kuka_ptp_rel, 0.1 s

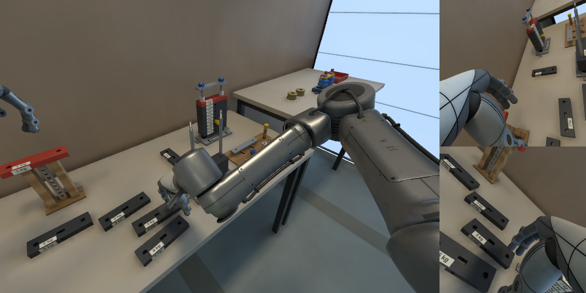R joints 89 41 -95 134 39 -70 88, 504 40 109, 5 -7 -100, 81 58 0, 61, tips 12 12 134, 26 90 136, 7 90 136, -11 43 71. L joints 104 101 -79 129 99 -63 34, 534 339 363, 0 0 -100, -94 35 0, 62, tips 12 -12 134, 26 -90 136, 7 -90 135, -11 -44 71. Torso joints 616. Base. Head -11 36. Camera 141 -15 570, 79 -15 -59, -19 -98 0

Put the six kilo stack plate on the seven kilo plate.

R: PTP_REL {A1 -0.20, A2 -2.72, A3 -0.91, A4 -0.61, A5 -1.09, A6 -1.00, A7 1.68}
R: GRIP(61.6)
L: PTP_REL {A1 -0.30, A2 1.22, A3 -0.13, A4 -2.51, A5 2.73, A6 -0.14, A7 -5.52}
L: GRIP(61.9)
